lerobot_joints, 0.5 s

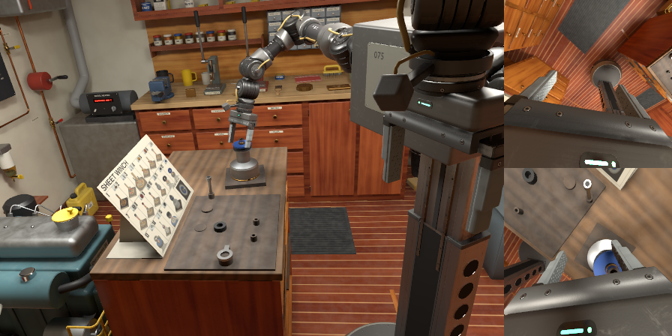R joints 51 102 -83 105 -38 6 -109, 321 -627 198, 32 13 -94, 39 -92 1, 83. L joints -23 142 28 100 -73 45 131, 466 429 543, 0 0 -100, 0 -100 0, 110. Torso joints 934. Base. Camera 772 694 771, -31 -84 -44, -92 39 -9
{"right_j1.pos": 50.6, "right_j2.pos": 102.1, "right_j3.pos": -83.3, "right_j4.pos": 104.9, "right_j5.pos": -38.1, "right_j6.pos": 6.0, "right_j7.pos": -109.0, "right_grip.pos": 76, "left_j1.pos": -23.2, "left_j2.pos": 142.5, "left_j3.pos": 28.0, "left_j4.pos": 99.6, "left_j5.pos": -73.1, "left_j6.pos": 44.7, "left_j7.pos": 130.7, "left_grip.pos": 100, "t1.pos": 933.7, "forward.pos": 0.0, "left.pos": 0.0, "turn_left.pos": 0.0}

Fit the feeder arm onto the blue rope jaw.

{"right_j1.pos": 51.3, "right_j2.pos": 90.7, "right_j3.pos": -77.2, "right_j4.pos": 116.0, "right_j5.pos": -45.8, "right_j6.pos": -10.5, "right_j7.pos": -93.2, "right_grip.pos": 59, "left_j1.pos": -23.2, "left_j2.pos": 142.5, "left_j3.pos": 27.9, "left_j4.pos": 99.5, "left_j5.pos": -73.1, "left_j6.pos": 44.8, "left_j7.pos": 130.6, "left_grip.pos": 100, "t1.pos": 933.7, "forward.pos": 0.0, "left.pos": 0.0, "turn_left.pos": 0.0}
